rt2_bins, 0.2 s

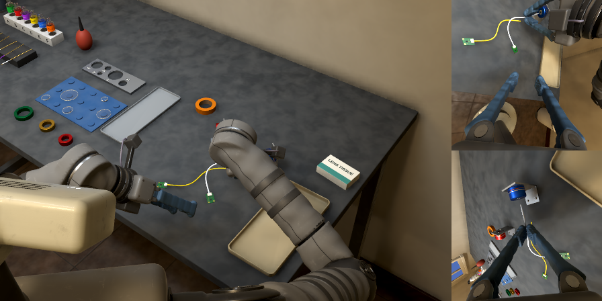R 637 -308 56, 60 -11 -80, -80 -4 -60, 0. L 477 -167 96, 20 -65 -73, -59 -67 44, 40. Camera -258 -198 968, 71 -7 -70, -11 -99 -2

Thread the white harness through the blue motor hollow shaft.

0 129 124 128 123 128 126 255 128 128 128 128 128 128 173
